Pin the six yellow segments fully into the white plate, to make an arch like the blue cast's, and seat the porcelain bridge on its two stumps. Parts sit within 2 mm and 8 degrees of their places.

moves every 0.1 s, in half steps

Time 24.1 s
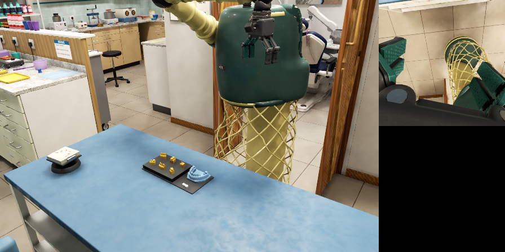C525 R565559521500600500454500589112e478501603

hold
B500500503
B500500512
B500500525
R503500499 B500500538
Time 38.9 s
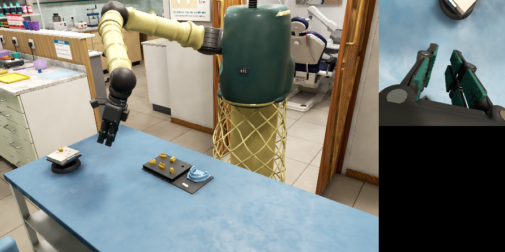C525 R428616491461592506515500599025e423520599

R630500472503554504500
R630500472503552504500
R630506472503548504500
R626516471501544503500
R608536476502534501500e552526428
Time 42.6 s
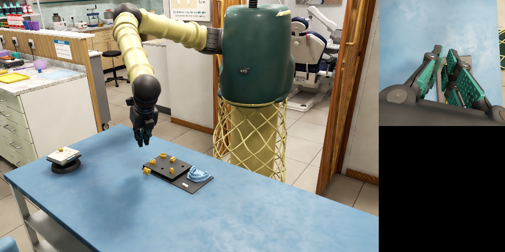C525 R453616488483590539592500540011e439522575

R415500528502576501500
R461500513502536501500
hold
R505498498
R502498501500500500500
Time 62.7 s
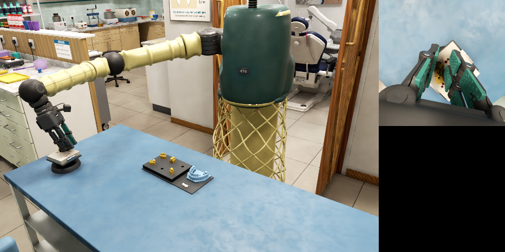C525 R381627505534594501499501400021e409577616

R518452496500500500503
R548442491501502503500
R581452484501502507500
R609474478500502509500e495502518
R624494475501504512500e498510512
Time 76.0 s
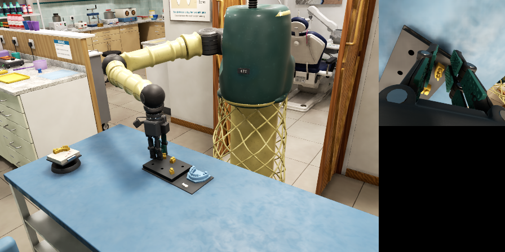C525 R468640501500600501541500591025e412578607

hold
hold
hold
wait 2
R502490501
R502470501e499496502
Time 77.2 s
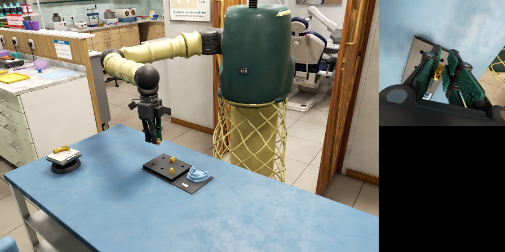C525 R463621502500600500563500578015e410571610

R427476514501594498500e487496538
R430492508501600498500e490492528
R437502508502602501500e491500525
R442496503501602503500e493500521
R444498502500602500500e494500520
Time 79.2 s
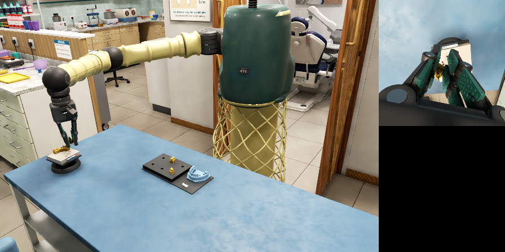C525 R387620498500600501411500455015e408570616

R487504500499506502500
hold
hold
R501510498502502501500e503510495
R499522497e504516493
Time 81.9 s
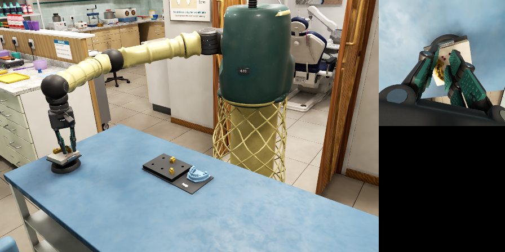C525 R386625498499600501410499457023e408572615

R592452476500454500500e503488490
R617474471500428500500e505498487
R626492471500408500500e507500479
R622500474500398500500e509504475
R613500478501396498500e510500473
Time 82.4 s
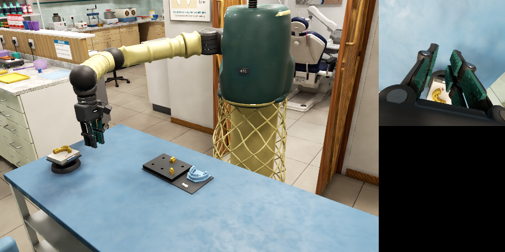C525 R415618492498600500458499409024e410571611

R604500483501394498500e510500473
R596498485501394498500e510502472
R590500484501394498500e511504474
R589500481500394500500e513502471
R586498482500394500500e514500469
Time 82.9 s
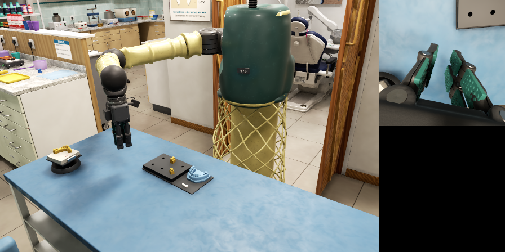C525 R441618488499600499553500416024e413571604

R585500480502394501500
R585498477502394501500
R589502472500396500500e524500454
R598508468501396498500e530508448
R596526467500406500500e534510441
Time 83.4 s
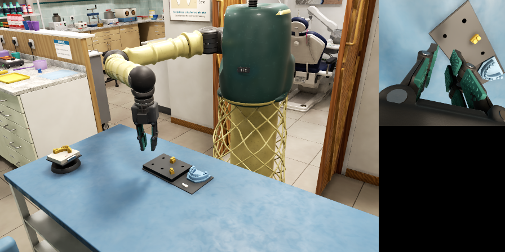C525 R465619481499600500600501498024e420571592

R587548469500422500500e533518445
R562558476500446500500e527526462
R532554487500470500500e516528483
R511540497498488499500e505518496
R503518499e500506500
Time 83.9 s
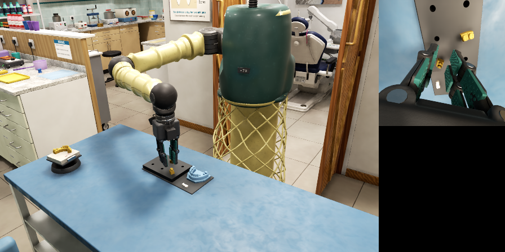C525 R479632476499600500591501542024e426576584

Re500502500
R503498499500500500500
R502502501
R499508502
R499522502500502500500
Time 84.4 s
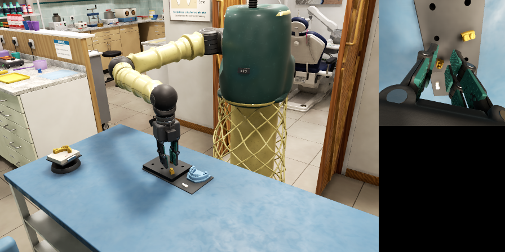C525 R479633476499600500591501542024e426577584

R502528501
R503526499
R503518499
R502510501
R500504500500500500486
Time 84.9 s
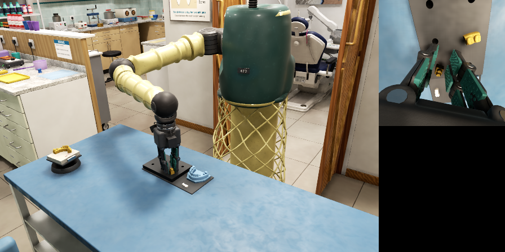C525 R479639476499600500591501541024e426579583

hold
hold
hold
R502498501
hold
hold
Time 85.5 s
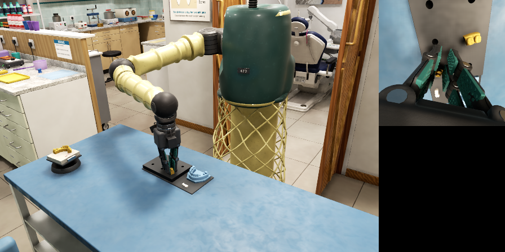C525 R479639476499600500591501541014e426579584

hold
R500490500
R500472500
R499448502500504500500
R494426503500510500500e495470502
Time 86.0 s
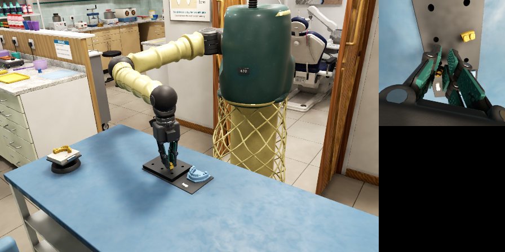C525 R479631477499600500592501539014e425576584

R475420509500528500500e488474514
R447430519501556498500
R426452524501578498500
R420478523501590498500
R424494521502596501500e478500538
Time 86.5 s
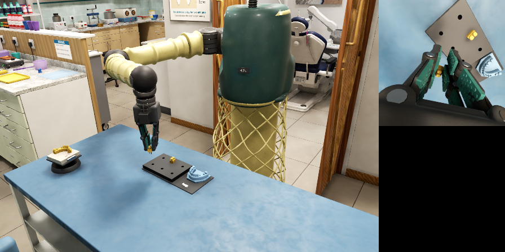C525 R462618481500600500597500477014e419570592

R427498518502600501500e481510535
R431500515500600500500
R432500514500600500500
R434500510500598500500
R433498507500598500500e490506524
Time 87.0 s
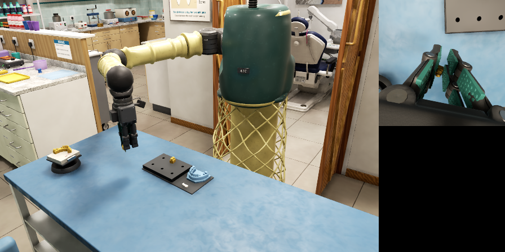C525 R443618485501600500539500408014e415570600

R433498507500600500500
R428500507499600502500
R426500506499598502500
R424500507500598500500e493506517
R418498509500600500500e494506511
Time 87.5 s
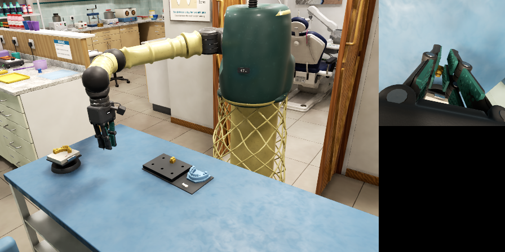C525 R423618486500600499449500414014e412571605

R413498511502600501500e495502513
R406498516501600503500e494498511
R398500518499598502500
R412500517499580502500
R446500512500546500500
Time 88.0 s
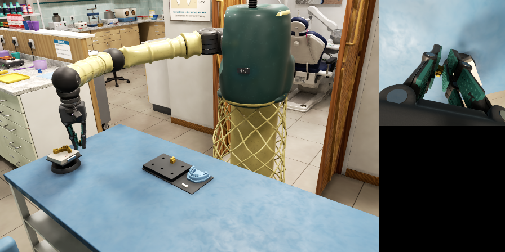C525 R398619490500600500402500480014e411571609

R474500507501522503500
R484498505501514503500
R481498506500512500500
R481498501500510500500e504526500
R486496497499510502500e512566486
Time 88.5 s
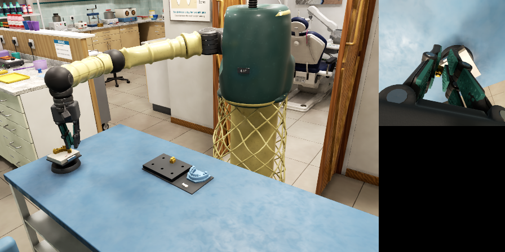C525 R393618491499600500400499492014e411572609

R483502502499514502500e518592483
R478504507499514502500e522590480
R477504508502514501500e524570481
R476506508502514501500e522554480
R469512508502516501500e517540484
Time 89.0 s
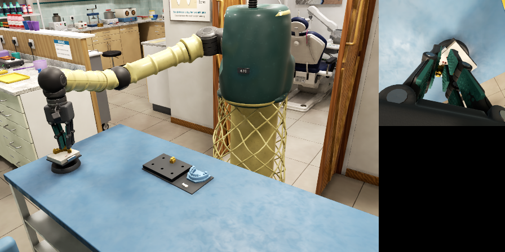C525 R386619493500600500400500506014e416592604

R473514508502512501500e514530491
R486508504499506502500e505516498
Re503508499
R504498497
hold
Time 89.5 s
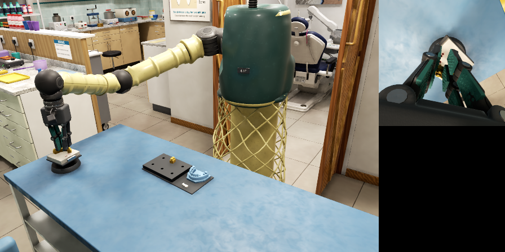C525 R383621493499600500401499511014e418597603

R503500499503500499500
R504502502
R503506504503500499500e496492500
R501514503
R502518501
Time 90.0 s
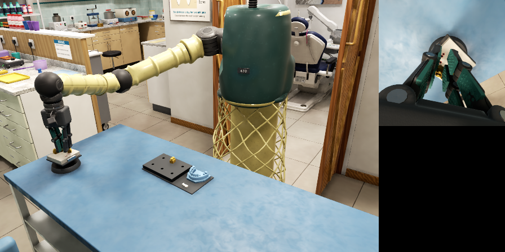C525 R383624494500600502401500511014e418596603

R502520501
R502516501
R502512501
R503508499
R503508499
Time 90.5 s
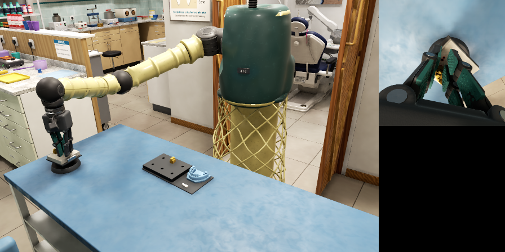C525 R383628494500600502401500511014e418598604

R502512501
R502514501
R502512501
hold
hold
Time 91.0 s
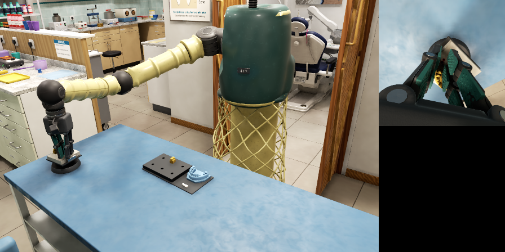C525 R383630494500600502401499510014e418599604

R502506501501500498514
R502506501501500498506
hold
hold
R502490501
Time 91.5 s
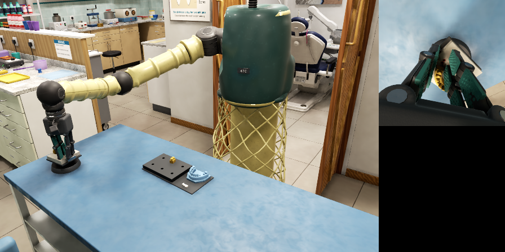C525 R383630494500600502401500510020e418599604

R503474499
R514454499499494502504
R542442497497484501500e485468512
R575448494496468500500e475452530
R606468492491448500500e469444542
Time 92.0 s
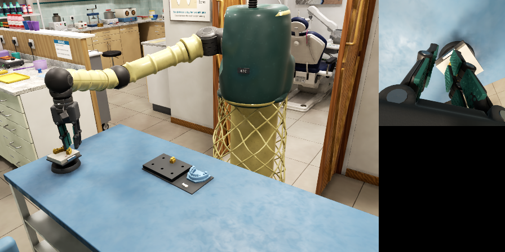C525 R394619493499600499400499493024e415592607

R625488494488428496500e470448548
R631496497486414493500e480474537
R625498498485408490500
R617498501487406486500
R610498502490404485500e505516496
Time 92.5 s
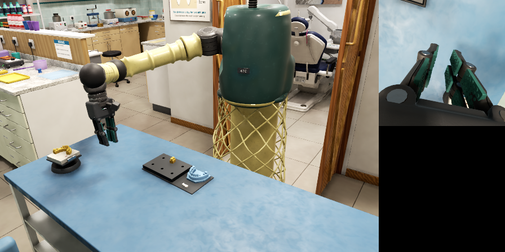C525 R427618493511599491437500423024e410586615

R606498501491404484500e507510488
R602500500494404481500e507490474
R598496499496404482500
R599496500499404481500e516482448
R602498500503404481500e521472439
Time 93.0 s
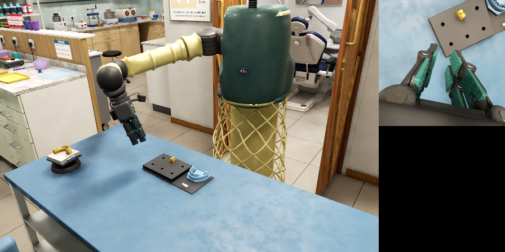C525 R454617494529595506521500402024e413585607

R606500497507406483500e528454422
R612506494507408486500e534438414
R608518493508418489500e538430416
R591538494507436490500e538454427
R564550495506458494500e532492447
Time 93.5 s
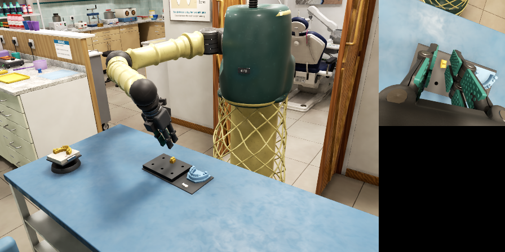C525 R480623493525591534581501441024e423571587

R533552497504478497500e521510468
R514538499501490498500e511514483
R505516498
hold
R502500501500500500500
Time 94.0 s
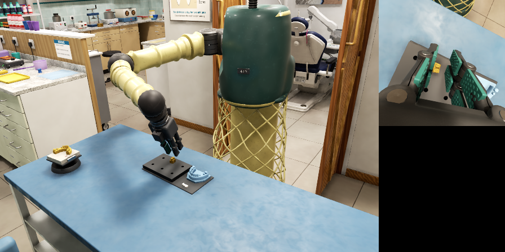C525 R483630493523590537585500447024e426573583

hold
R500508500
R499524502
R499534502
R500530500
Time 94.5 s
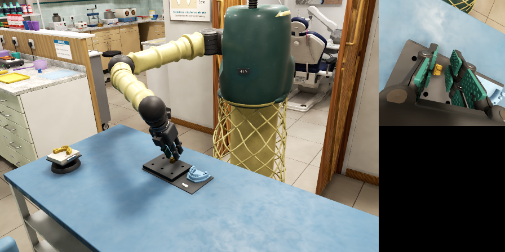C525 R483635493523590537585500447024e426575583

R500518500
R502510501
R500504500500500500486
hold
hold
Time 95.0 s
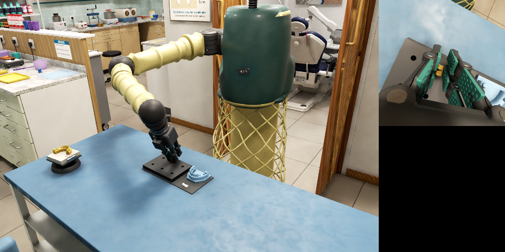C525 R483637493523590537585500447014e426576583

hold
R502490501
R502472501
R498448499500498500500
R491426500500490500500e499444497
R469418504500472500500e498432495
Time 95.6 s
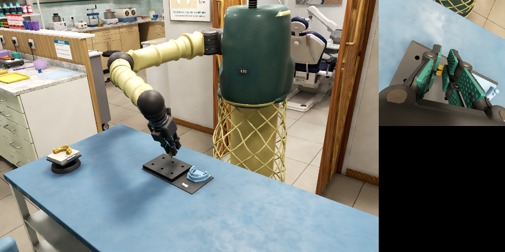C525 R482627493522590538586500450014e425569583

R432428505499446502500
R403452508502426501500
R393472505502414501500
R398494505501408503500
R405500504499406502500e496432512
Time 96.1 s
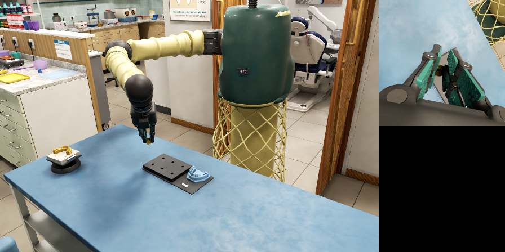C525 R459616494494590543599499514014e425558583

R408498503499406502500e491418525
R408496503499404502500
R409502502499400502500
R408502499497398501500
R411500498499398502500
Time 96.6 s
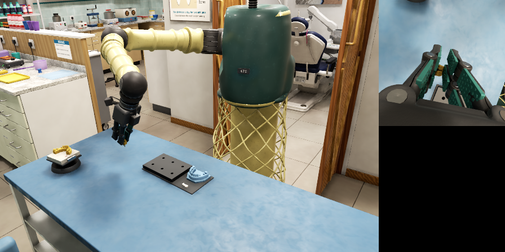C525 R434616493463590522550500586014e420544594

R414498500500398500500e458498584
R418498497500398500500
R418500497498402499500
R418500497497406501500e467490596
R418500502497412501500e478464588
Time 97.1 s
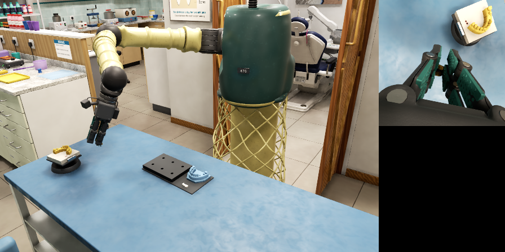C525 R411616492460590485462499593014e409543616

R419498503497420501500e489448571
R420498501498426499500e494456554
R416500501498432499500e491490543
R412504503498440499500
R426512504497458501500
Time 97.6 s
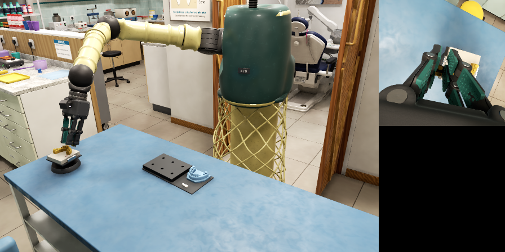C525 R389617492478590463413499549014e406537630

R449516502499476502500
R475512500499488502500
hold
hold
hold
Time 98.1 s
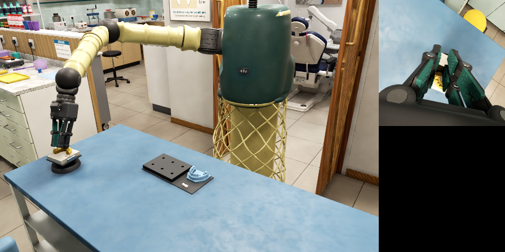C525 R381619492482590460408499539014e405540631

hold
hold
R504500493502498501500
R505502491501496503500
R503512495
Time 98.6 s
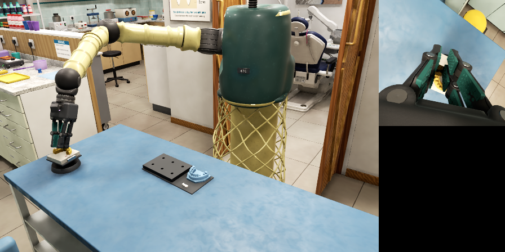C525 R382619491482590460407498538014e405540630

R500520500
R501520503
R502516501
R502512501
R502508501
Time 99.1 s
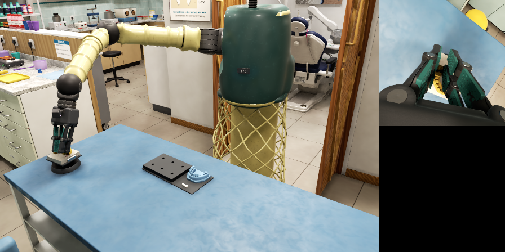C525 R381624491482590460407498537014e405542630

R502508501
R502510501
R502516501
R500516500
R500508500
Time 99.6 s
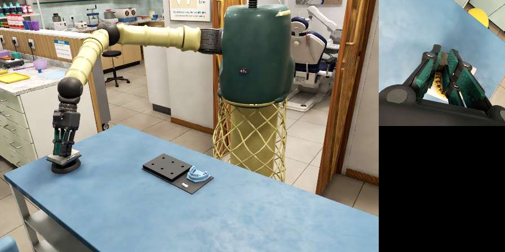C525 R382628491482590460407498537014e405543629

hold
hold
R500506500502500501514
R500504500502500501506
R500504500
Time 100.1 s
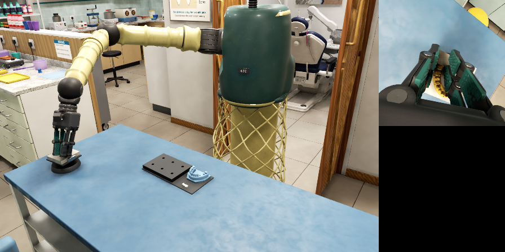C525 R381628491482590461407498537020e405543629

hold
R501490498
R504470497
R521450491500504500500
R551442481500510500500
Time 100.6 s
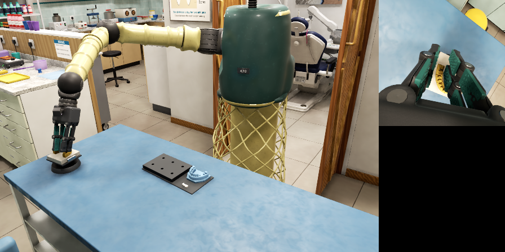C525 R384621490481590461408498539020e406541629

R583452471500522500500
R607476464501536498500e521462448
R617492458503548499500e528466425
R620500457504556497500
R622500458502562496500
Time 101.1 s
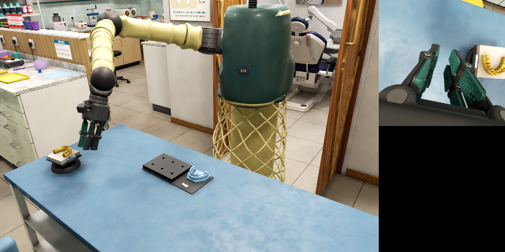C525 R413616481469591472431499573020e413531614

R621500460502568496500
R621498460501572498500
R622500458501574498500e572488380
R621500460502576496500
R623502459502574496500
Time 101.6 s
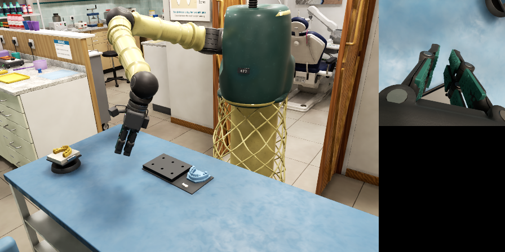C525 R446616471460592498493499600020e431525583

R625500460499572497500
R627498461499570497500
R624504462499564497500
R623514459498558499500
R611534461498548499500
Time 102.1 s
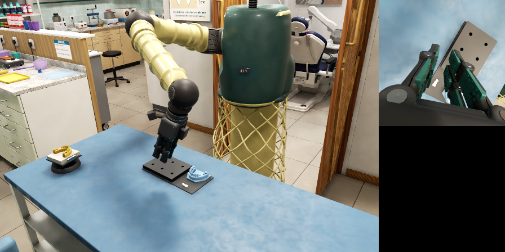C525 R481619461467592519550500587020e455529558

R590558471498538499500
R557570482498526499500
R527562492498514499500
R508540497
R502518501
